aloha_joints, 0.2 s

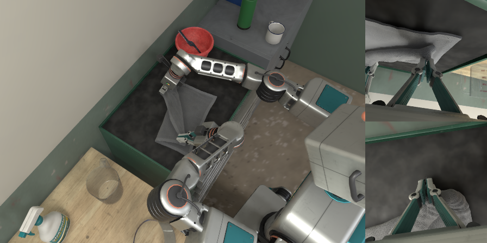R joints 102 -8 -89 25 -120 89 -7, 816 -27 29, 37 10 -92, 25 -97 0, 4. L joints 122 17 -110 118 -147 107 -95, 585 105 49, 68 21 -71, -31 95 0, 3. Torso joints 241. Camera 241 485 1126, 32 -36 -88, -74 -67 0
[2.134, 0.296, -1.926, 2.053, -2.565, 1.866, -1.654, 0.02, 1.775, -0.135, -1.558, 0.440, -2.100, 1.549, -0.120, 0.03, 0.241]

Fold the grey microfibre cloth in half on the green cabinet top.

[2.136, 0.296, -1.925, 2.050, -2.563, 1.865, -1.658, 0.02, 1.767, -0.163, -1.558, 0.379, -2.093, 1.548, -0.155, 0.12, 0.241]
